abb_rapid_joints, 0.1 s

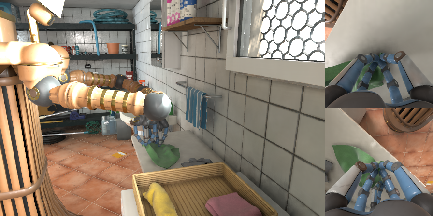R joints 32 84 -97 120 81 -87 6, 533 -31 92, 0 0 -100, 13 99 0, 8, tips 0 -13 179, 14 0 179, 0 14 179, -15 0 179. L joints 34 81 -101 104 78 -81 -22, 644 87 21, 0 0 -100, 5 100 0, 18, tips 0 19 178, 11 0 178, 0 -19 179, -8 1 179. Torso joints 277. Base. Camera 253 -1242 611, 29 92 -25, 95 -30 -1
T_ROB_R: MoveAbsJ [32.2,84.3,-96.9,120.4,81.3,-86.9,6.1], vmax, fine, tool0;
T_ROB_R: g_MoveTo 8.0;
T_ROB_R: Set_thumb [0.0,-13.3,179.2];
T_ROB_R: Set_index [14.1,0.2,179.1];
T_ROB_R: Set_middle [-0.3,14.3,179.2];
T_ROB_R: Set_ring [-15.2,-0.1,179.0];
T_ROB_L: MoveAbsJ [34.5,81.3,-101.5,103.6,78.3,-81.1,-22.0], vmax, fine, tool0;
T_ROB_L: g_MoveTo 17.6;
T_ROB_L: Set_thumb [0.0,18.6,178.5];
T_ROB_L: Set_index [10.8,-0.2,178.0];
T_ROB_L: Set_middle [-0.1,-18.6,178.7];
T_ROB_L: Set_ring [-8.0,0.7,178.9];
Set_torso [276.8];
Set_base [0.0,0.0,0.0];

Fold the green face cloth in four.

T_ROB_R: MoveAbsJ [32.1,84.3,-96.8,120.4,81.3,-86.9,5.9], vmax, fine, tool0;
T_ROB_R: g_MoveTo 0.0;
T_ROB_R: Set_thumb [0.0,8.2,165.7];
T_ROB_R: Set_index [-16.2,0.1,158.8];
T_ROB_R: Set_middle [-0.2,-16.0,158.8];
T_ROB_R: Set_ring [15.0,-0.2,159.2];
T_ROB_L: MoveAbsJ [34.5,81.3,-101.4,103.6,78.3,-81.1,-21.8], vmax, fine, tool0;
T_ROB_L: g_MoveTo 2.7;
T_ROB_L: Set_thumb [0.0,6.5,172.0];
T_ROB_L: Set_index [-6.4,-0.2,168.1];
T_ROB_L: Set_middle [0.4,-0.2,168.4];
T_ROB_L: Set_ring [9.8,0.4,167.1];
Set_base [0.1,0.2,0.0];
